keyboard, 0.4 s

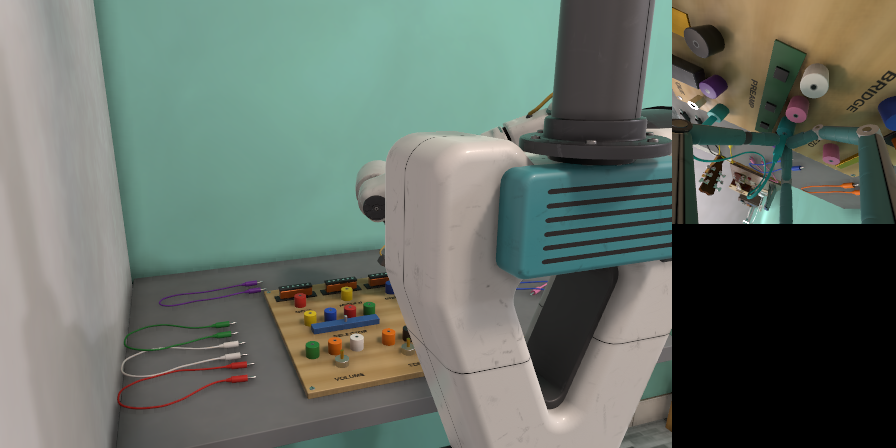R 234 490 1009, 54 83 9, -17 1 98, 9, tips 0 -13 164, 5 7 167, -7 8 166. Base. Camera 516, 0 31 95, 100 1 0

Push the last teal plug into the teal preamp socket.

> a6 r6 s3 k3 j16 z2
